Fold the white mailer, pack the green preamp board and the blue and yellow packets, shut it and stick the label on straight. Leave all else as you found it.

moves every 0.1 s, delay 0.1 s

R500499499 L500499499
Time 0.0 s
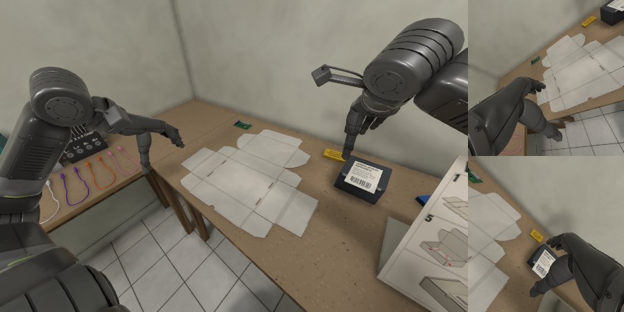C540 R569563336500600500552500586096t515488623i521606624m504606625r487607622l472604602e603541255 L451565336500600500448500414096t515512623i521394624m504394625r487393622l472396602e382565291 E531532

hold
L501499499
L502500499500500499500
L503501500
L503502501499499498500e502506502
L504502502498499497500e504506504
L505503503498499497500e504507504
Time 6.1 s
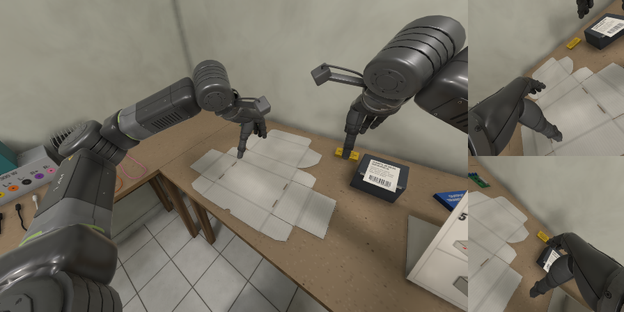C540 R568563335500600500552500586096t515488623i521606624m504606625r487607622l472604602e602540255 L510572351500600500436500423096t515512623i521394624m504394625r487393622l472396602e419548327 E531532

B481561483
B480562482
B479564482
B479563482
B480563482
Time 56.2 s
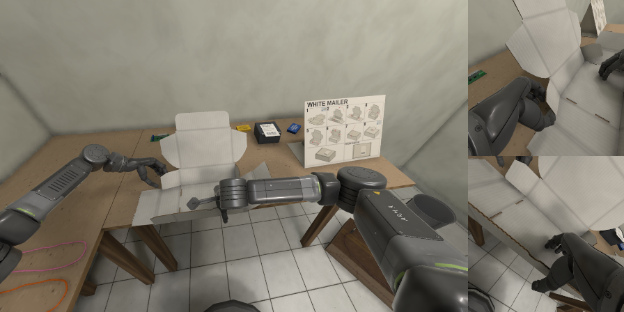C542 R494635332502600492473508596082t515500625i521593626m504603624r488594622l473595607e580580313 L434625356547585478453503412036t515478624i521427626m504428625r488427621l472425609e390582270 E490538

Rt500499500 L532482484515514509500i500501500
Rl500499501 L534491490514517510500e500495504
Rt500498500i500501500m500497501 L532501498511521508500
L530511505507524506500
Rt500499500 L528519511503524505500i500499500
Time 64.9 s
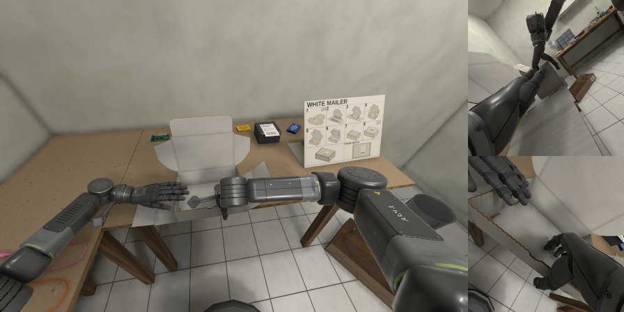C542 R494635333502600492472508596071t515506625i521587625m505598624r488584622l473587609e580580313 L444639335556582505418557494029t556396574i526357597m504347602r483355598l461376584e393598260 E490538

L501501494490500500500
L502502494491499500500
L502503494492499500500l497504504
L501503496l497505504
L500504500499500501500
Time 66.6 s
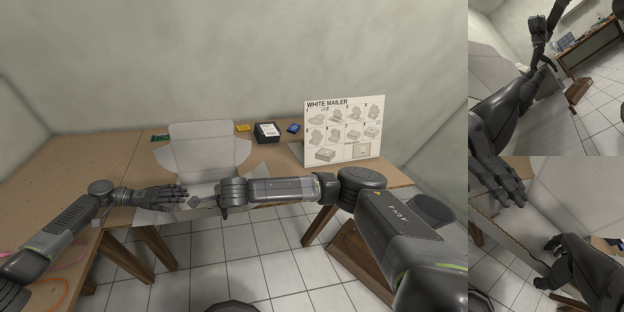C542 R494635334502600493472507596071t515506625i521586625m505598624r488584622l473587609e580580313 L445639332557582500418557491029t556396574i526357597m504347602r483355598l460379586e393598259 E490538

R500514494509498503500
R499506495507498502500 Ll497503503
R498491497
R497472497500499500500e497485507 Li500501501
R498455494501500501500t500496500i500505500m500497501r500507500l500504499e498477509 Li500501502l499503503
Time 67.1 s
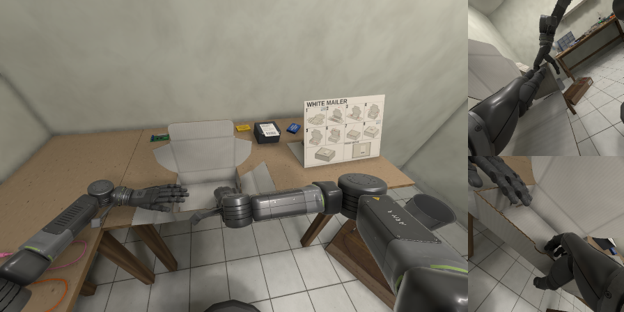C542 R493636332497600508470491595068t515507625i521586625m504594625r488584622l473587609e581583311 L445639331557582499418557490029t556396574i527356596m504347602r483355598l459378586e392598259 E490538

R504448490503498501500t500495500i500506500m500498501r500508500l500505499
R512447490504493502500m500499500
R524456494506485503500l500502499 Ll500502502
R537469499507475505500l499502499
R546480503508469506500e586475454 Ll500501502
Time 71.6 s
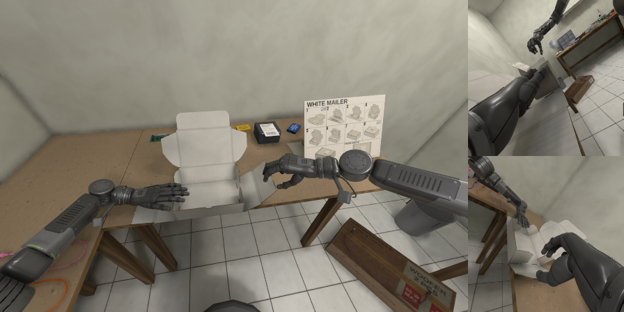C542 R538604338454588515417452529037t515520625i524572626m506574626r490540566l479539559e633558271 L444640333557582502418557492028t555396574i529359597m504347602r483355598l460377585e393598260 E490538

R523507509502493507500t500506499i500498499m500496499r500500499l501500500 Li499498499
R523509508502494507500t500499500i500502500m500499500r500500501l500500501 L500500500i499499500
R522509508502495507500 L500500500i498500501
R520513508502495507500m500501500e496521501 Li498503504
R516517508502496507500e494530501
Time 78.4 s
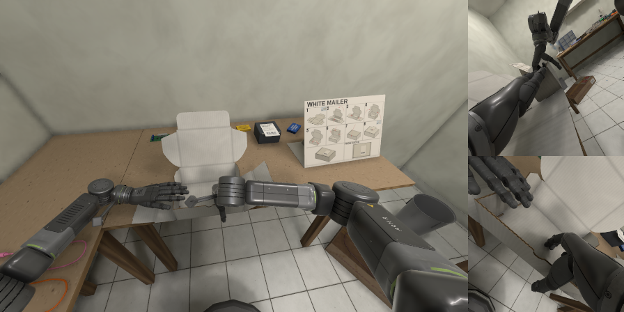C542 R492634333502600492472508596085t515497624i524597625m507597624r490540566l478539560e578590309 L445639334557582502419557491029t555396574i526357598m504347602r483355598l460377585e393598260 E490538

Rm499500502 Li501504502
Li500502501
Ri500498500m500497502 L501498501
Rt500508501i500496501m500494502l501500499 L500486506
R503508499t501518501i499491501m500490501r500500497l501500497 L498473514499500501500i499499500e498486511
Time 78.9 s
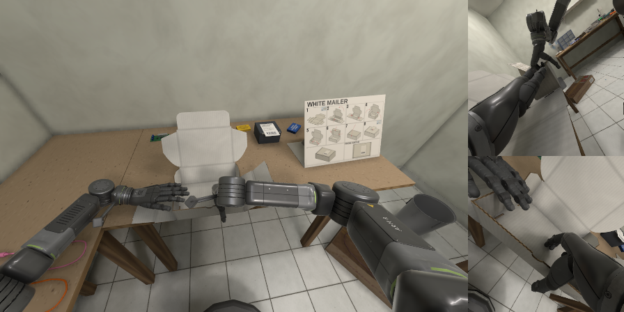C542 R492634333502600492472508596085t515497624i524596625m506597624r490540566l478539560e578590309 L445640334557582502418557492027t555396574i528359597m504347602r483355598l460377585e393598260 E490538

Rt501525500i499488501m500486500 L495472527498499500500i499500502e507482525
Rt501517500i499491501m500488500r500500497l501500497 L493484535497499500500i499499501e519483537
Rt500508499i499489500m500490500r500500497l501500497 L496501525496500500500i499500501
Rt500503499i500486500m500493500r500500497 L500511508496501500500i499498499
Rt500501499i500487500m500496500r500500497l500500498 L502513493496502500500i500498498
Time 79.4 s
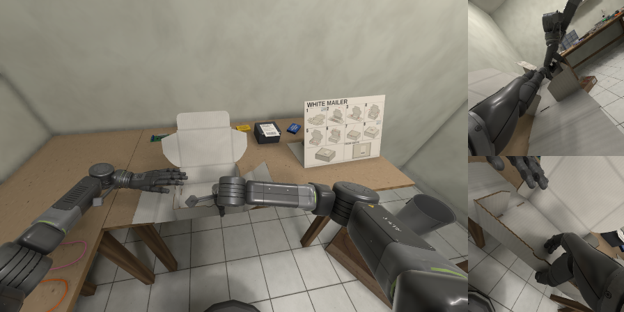C542 R492635334501600492472508596056t516517625i524593626m506583625r490540562l479539556e578590309 L442632345557582500418556489028t555396574i527359599m504347602r483355598l460377585e399592272 E490538

Rt499499499m500499500r500500497l500500498 L503508486497504499500r500503503
R503507496t499498499i499490500m500501500r500501498l500501499 L503507483497503500500r499503503
Rt499497500m500502500r499502500 L504507483497501500500
Rt499497500i499492500r499502502l500501501 L504507482r499498497
Rt500497501m500502501r500501503l500500502 L503508483r500498497
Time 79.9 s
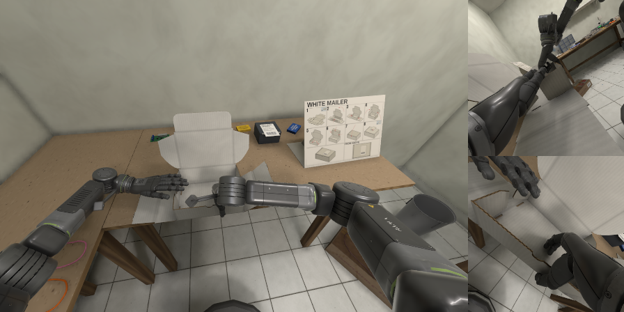C542 R492635334501600492472508596056t515514624i524591625m506580625r490540559l479540553e578590309 L443636339558581494419557490029t555396574i527357597m504347602r482357600l460375582e399595270 E490538

Rr500500503l500499502 L502508490501500501500
Rt500499500i500493501l500499502 L501506498505500502500l499503504
Rr500499502l500500502 L501505502507500502500
L500505503506500502500l499504505
Rt500499500r500500502l501500502 L500504502503500501500l499504505
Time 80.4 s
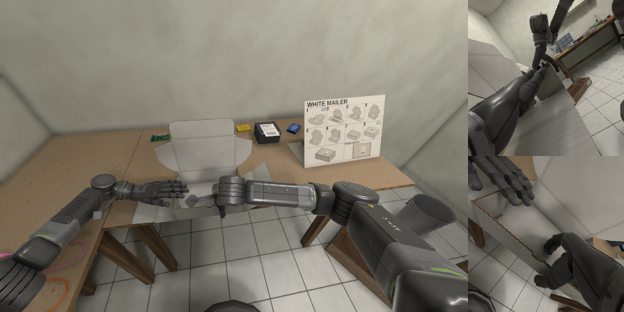C542 R492635334501600492472508596060t515511624i524590625m507581625r490541562l478540556e578590309 L444639336557582499418557494029t555396574i527357597m504347602r482355597l461375583e396597265 E490538

L501502501501500501500
L501502500l498504504
Ll498503503
Ll498503503
Ll498504504
R503507497497500498500
R503509496501500499500
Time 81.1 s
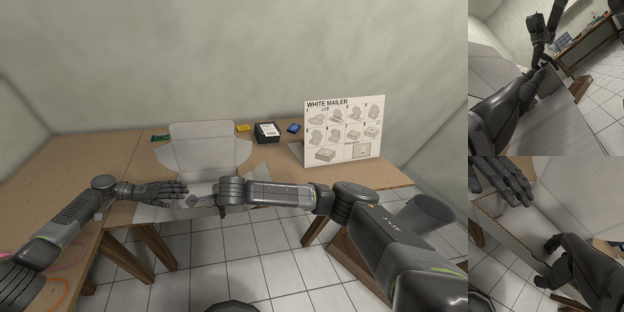C542 R492635334501600492472508596061t515510624i524591625m507582625r490541564l479540558e578590309 L444639337557582503418557497029t555396574i527357597m504347602r482355597l461377585e396597265 E490538

R504511496506500501500 Ll497504504
R504512495509500502500
R504510495510500502500
R502499494506500501500
R501483492 Ll498503503
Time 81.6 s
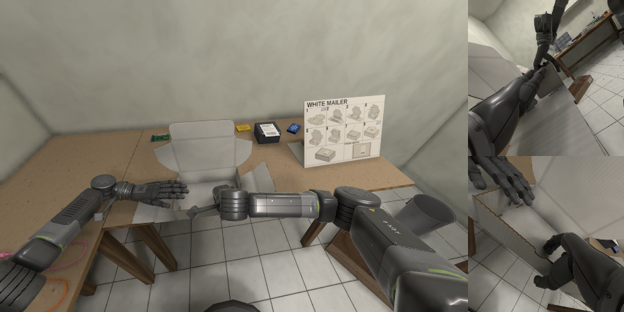C542 R493636334498600506472493596060t515509624i524586626m507582624r490541564l479540558e580593307 L444639337557582503418557497029t555396574i527356596m504347602r482355597l460378586e396597265 E490538

R500464492500501500500t500491500i500509500m500511500e497486509 L500502500498499501500
R501451492502500501500t500495500i500504500m500506500r500500502l500500501e498480512 Li499501501
R507447492504496502500t500492500i500508500m500509500e508477509 Li499501502
R515450494505491503500t500495500e523477504 L501502499i499501502l499502502
R529460498507481504500e551476489
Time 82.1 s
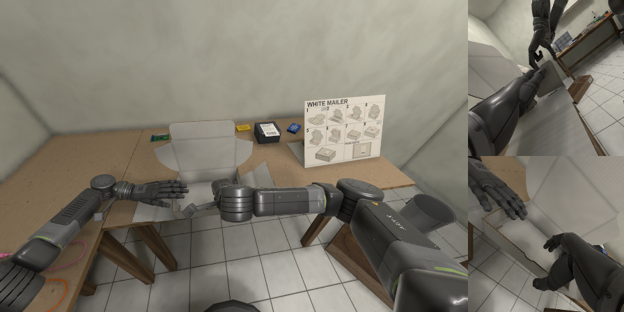C542 R493619329496599511471488595072t515503624i524590626m507591626r490541566l479539559e581586309 L444639337557582503418557496029t555396574i527356595m504347602r482355597l459378586e396597264 E490538

R541473502508472505500e577473471 Ll500502502
R548479504508467505500e589468454 Li501502502l500502502
R547482504508467506500e580466445 Li501502502l500501502
R531486503506478505500e550473460 Li501502503
R513493501503491503500e521488481 Li501502503
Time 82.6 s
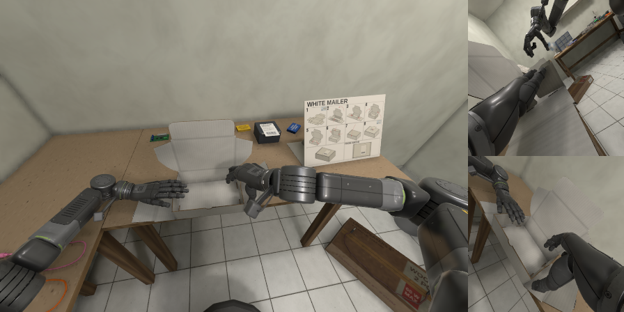C542 R511605330482597519434474571080t515499624i524594626m507594626r490541566l479540559e614572294 L444639337557582503418557496029t555396574i526356596m504347602r482355597l460377585e395597264 E490538

Ll499502502
Li501502503l500505505
R500500501500500500500 Li501503504l499502501
Li501503503l498501500
Ll497500498
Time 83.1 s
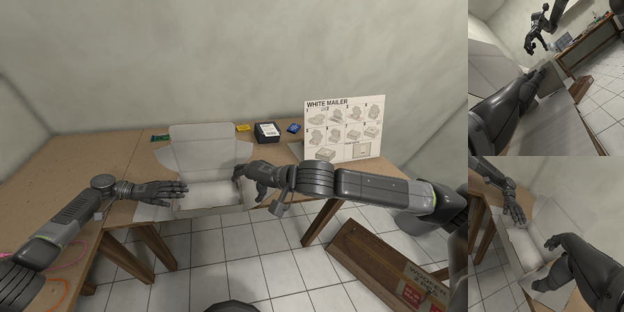C542 R514603331478595520429470564080t515499624i524594626m507594626r490541566l479540559e620569290 L444638337557582503418557496029t555396574i526356596m504347602r482355597l462379588e396597264 E490538

L500506500i501502501l496500498
L499506501500500501500i501502501l496500498
L499506502l496501498
L499507503500499502500i500501501l496501498
L500506503501499502500l497503501
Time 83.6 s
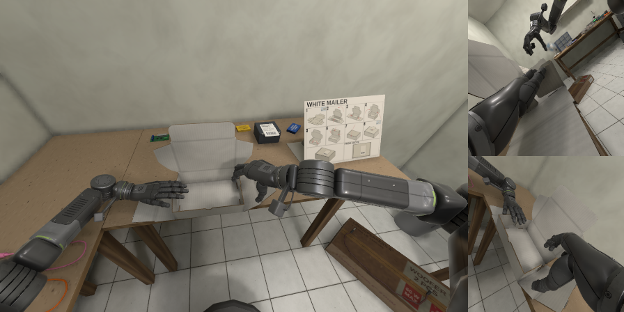C542 R514603331478595520429470564080t515499624i524594626m507594626r490541566l479540559e620569290 L443639337557582504418557498028t555396574i527358597m504347602r482355597l461377585e396597265 E490538

L500506502i500501501l498500498
L500506501501500501500l499501501
Li500501502l499502502
Li501500501
Li501501502l500503504
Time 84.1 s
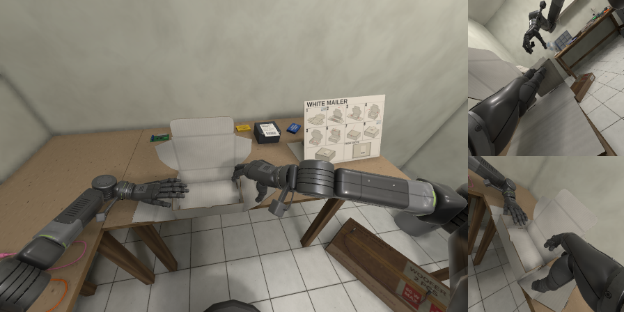C542 R514603331478595520429470564080t515499624i524594626m507594626r490541566l479540559e620569290 L443640339557582507418557499029t555396574i526356595m504347602r482355597l459376581e397598265 E490538

Li501503504l500503505
R501499500500499500500t500502500m500498500 L500504498499500502500i501504505
R512499503501493502500t500508500i500494500m500493500 L499504498499500503500i501505506l500504505
R524498506503486505500t500512500i500490500m500488500 L498505498498500505500i501505506l500504505
R530497508504485507500t500511500i500490500m500488500 L498506498498500506500
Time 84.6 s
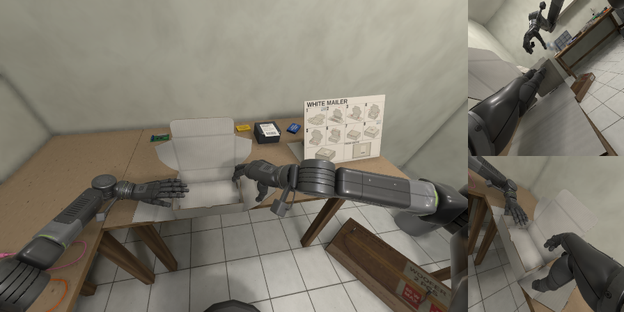C542 R516603331476595519427470562075t515502625i524593626m507591626r490541566l479540559e622568288 L443640339556582507418557499030t555396574i526355595m504347602r482355597l460376583e397598265 E490538

R527496508504486507500t500511500i500490500m500488500 L499506498498500506500i502505506l499504505
R524497508503487506500t500510500i500490500m500489500 L498507498498500505500
R523498509503488505500t500509500i500489500m500494500 L497508498498500505500
R523500509503489505500t500502500i500494500m500496500 L497508497498500505500i503505505
R524502508503489506500t500503500i500496500e506509485 L498509497498500506500i504505505e495496498
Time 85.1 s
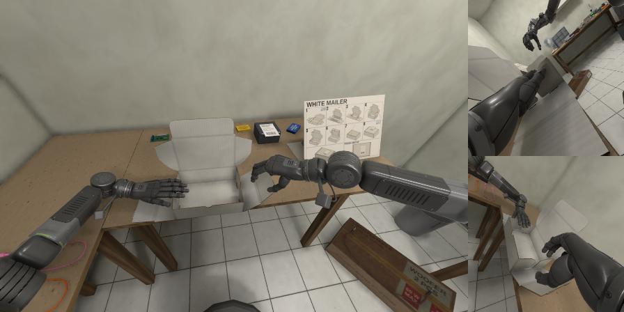C542 R529602335462591517419458541041t515519625i524575626m507573626r490541566l479540559e631560275 L442640339552585506415552499029t555396574i525356597m504347602r482355597l461376583e395596265 E490538

R527504508503489507500i500497499m500497499e504512487 L497509497498500507500l498505506
R529507509503490508500t500509498i499494498m500495498r500500498l500500499 L497509497498500507500l497505506
R528508510503491509500t500502500i500500499m499500500r500499500l500499500 Li504504505l497506507
R527510511503492509500i500502500m500502500
R527511511503493509500m500502501r500500501l500500501 Li505504505l497507507
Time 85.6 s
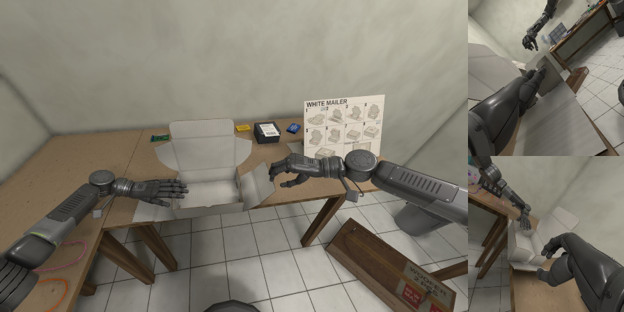C542 R542605340449585514419447525028t515525624i523569624m506569624r490540565l479539559e632565270 L441639339548588506412548499029t555396574i525357597m504347602r482355597l461375583e393594265 E490538

R524515510503494509500i500501501e496520500 Li505505506
R518521509503495509500e493527501 Ll496507507
R511528508502496509500e489533503 Li505505506
R505530508502498508500e486537502 Li505505506
R500532506501499508500e483541500
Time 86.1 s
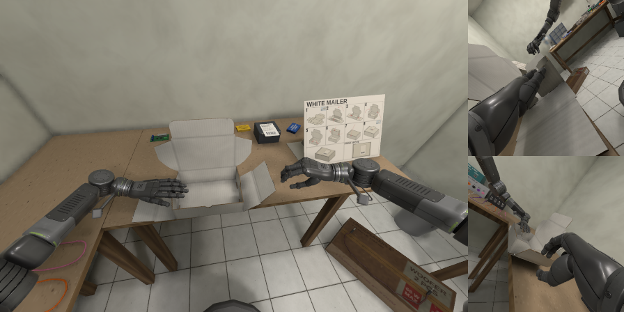C542 R553613344434574513427433514034t515523625i524572626m506571625r490540566l478539560e630575270 L441639339548587506412548499030t555396574i526355595m504347602r482355597l460377585e393594265 E490538

R498533505501500508500e480543499 Li505506507
R494529504501500508500e479540499 Li505507507
R486517502501499505500e481531499
R479503500501498503500e485521501
R476495499500497501500e488515502 Li504506506l496507506
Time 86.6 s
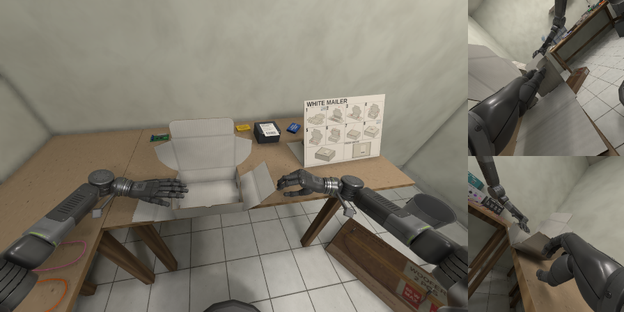C542 R550627346425564513437423512034t515523625i524571626m506571625r490540566l478539560e620595269 L441639339548587506412548499029t555396574i527357597m504347602r482355597l460377585e393594265 E490538

R477491500500497500500e489512504
R478486502500496498500e491508506
R479480503500496497500e493502509 Li503506506l497507506
R477477503499495496500 Ll497506506
R474474503500495498500 Li503505505
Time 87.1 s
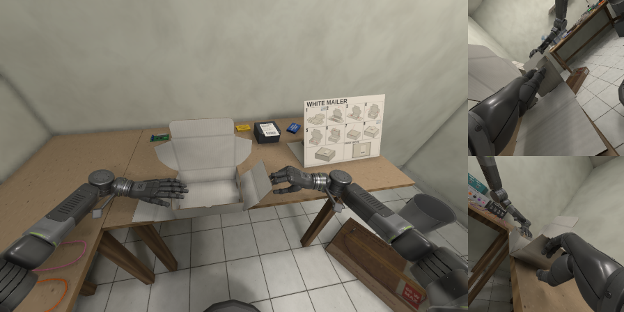C542 R540622346424565509435424508033t515523625i524571626m506571625r490540566l478539560e615600272 L441639339548587507412548499028t555396574i528358598m504347602r482355597l460378585e393594265 E490538

R469479501500493501500 Li503504504
R471485500500494504500m500501500
R482493500500496503500 Li502503504
Ll498506507
hold
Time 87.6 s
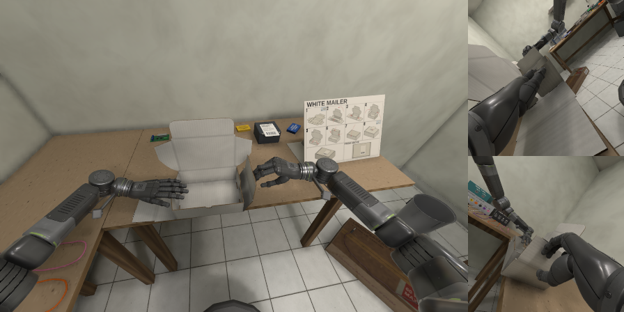C542 R527613346423564502436423502033t515523625i523571626m506571625r490540566l478539560e610601279 L441639339548587507412548499028t555396574i528358598m504347602r482355597l459377585e393594265 E490538

Ll498507507
Ll498509508
Li502504504
R499500501 Ll497506505
R499501502 Ll497506505
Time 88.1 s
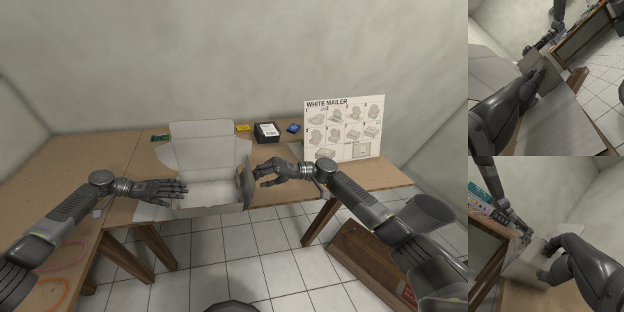C542 R527613346423564501436423501033t515523625i523571626m506571625r490540566l478539560e610601279 L441639339548587507412548499029t555396574i527357598m504347602r482355597l461379587e393594265 E490538

Ll497506506
R499500502
hold
Ll497505506
R498500500 Ll497505505
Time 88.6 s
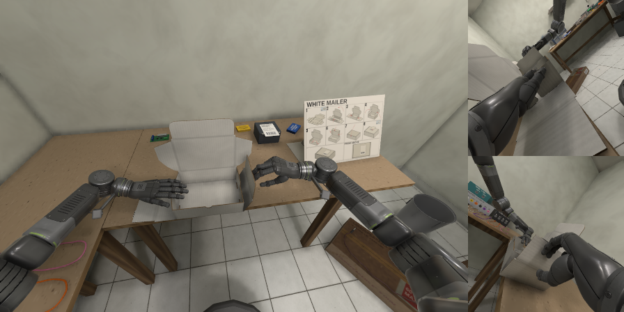C542 R527613347423564502436423501033t515523625i523571626m506571625r490540566l478539560e609601280 L441639339548587507412548499028t555396574i527358598m504347602r482355597l460378586e393594265 E490538

R489499499500498500500 Li503503504
R477498498500495500500
R472501499500494500500 Li503503504l495506505
R474508499500495499500
R479514499500496499500e487504509 Li503503503
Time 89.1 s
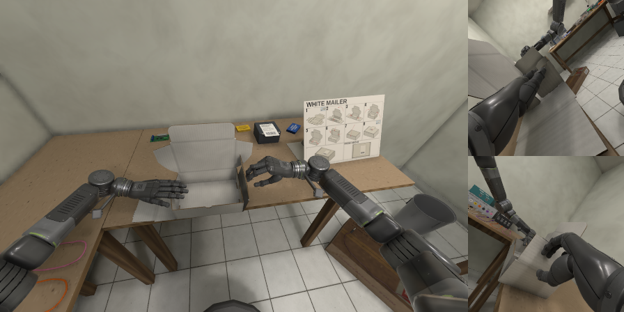C542 R520613346423564498436423498033t515523625i523571625m506572625r490540566l478539560e605602283 L441639339548587507412548499029t555396574i527356597m504347602r482355597l461378587e393594265 E490538

R483516499500497498500 Li503502503l495504503
R483515500500498492500i501501500
R481513500501498485500 Li502503504l496504502
R482511500502498476500 Li502503503l496504502
R485509500503499470500 Ll496504501
